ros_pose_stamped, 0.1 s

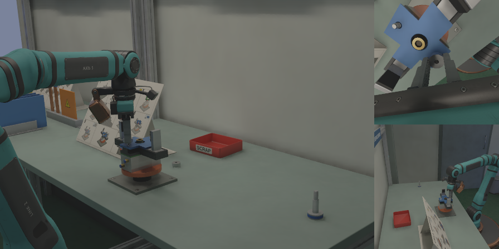R 372 120 156, 0 0 -100, -55 -83 0, 27. Camera -416 -1111 584, 62 74 -26, 76 -65 -4
pose: {position: {x: 0.3720, y: 0.1201, z: 0.1561}, orientation: {x: -0.957, y: 0.290, z: -0.001, w: 0.001}}
gripper: {position: 0.0269}

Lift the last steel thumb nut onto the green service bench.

pose: {position: {x: 0.3728, y: 0.1205, z: 0.1562}, orientation: {x: -0.960, y: 0.279, z: 0.000, w: -0.001}}
gripper: {position: 0.0000}
